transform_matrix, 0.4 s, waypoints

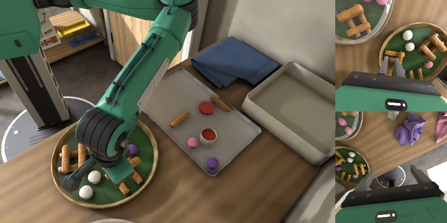R 568 -108 1053, 0 0 -100, 0 -100 0, 110. L 638 241 894, -1 -1 -100, -94 -34 1, 18. Base. Camera 889 240 1475, -54 28 -79, 38 92 6
right matrix: 1.000 0.000 -0.002 0.568 0.000 -1.000 -0.001 -0.108 -0.002 0.001 -1.000 1.053; gripper: 0.110
left matrix: 0.340 -0.940 -0.006 0.638 -0.940 -0.340 -0.007 0.241 0.005 0.008 -1.000 0.894; gripper: 0.018
base: 0.000 0.000 0.000

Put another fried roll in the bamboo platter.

right matrix: 1.000 0.000 -0.001 0.568 0.000 -1.000 -0.001 -0.108 -0.001 0.001 -1.000 1.052
left matrix: 0.340 -0.941 -0.003 0.638 -0.941 -0.340 -0.009 0.241 0.007 0.006 -1.000 0.871
